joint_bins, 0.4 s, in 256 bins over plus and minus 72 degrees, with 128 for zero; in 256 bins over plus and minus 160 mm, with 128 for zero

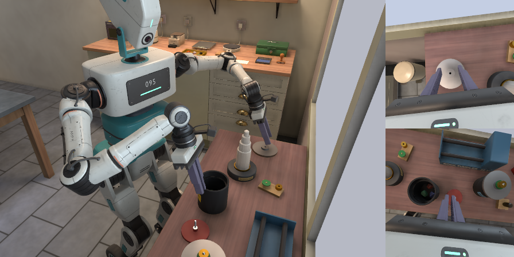R joints 70 31 -57 108 -114 105 44, 495 -114 171, 27 9 -96, 35 -94 1, 8. L joints 40 79 -49 119 -123 75 64, 454 422 70, 38 17 -91, 40 -91 0, 52. Torso joints 351. Base. Camera 888 -587 779, -57 63 -53, 74 67 0

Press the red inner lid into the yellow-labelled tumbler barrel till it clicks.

127 134 122 132 125 119 133 36 128 128 128 128 128 128 128 104 128 128 128 128
